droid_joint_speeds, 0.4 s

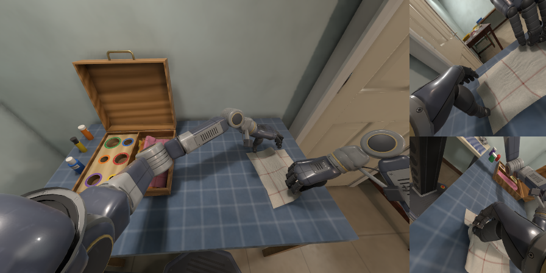R joints 64 66 -71 95 104 -101 -72, 390 -229 62, 0 0 -100, -28 96 0, 0, tips 16 43 123, 22 56 125, 4 55 124, -13 51 122, -28 53 109. L joints 4 62 -59 63 78 -52 -34, 567 -143 45, 9 -29 -95, -28 91 -31, 85, tips 16 3 124, 21 -97 126, 4 -97 125, -13 -97 122, -27 -94 107. Torso joints 470. Base. Head 14 46. Camera 112 19 533, 67 17 -72, 25 -97 0

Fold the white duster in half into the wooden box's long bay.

[0.00, 0.00, 0.00, 0.00, 0.00, 0.00, 0.00, 1.00, 0.000, 0.000, 0.000, 0.000, 0.000, 0.000, 0.000, 0.000, 0.000, 0.000, 0.000, 0.000, 0.000, 0.000, 0.000, -0.24, 0.24, -0.07, -0.25, -0.12, -0.16, 0.25, 0.10, -0.002, 0.003, 0.000, 0.000, -0.003, 0.000, 0.000, 0.000, 0.000, 0.000, 0.000, 0.000, 0.000, 0.000, 0.000, 0.000, 0.000, 0.000, 0.000, 0.00, 0.00]
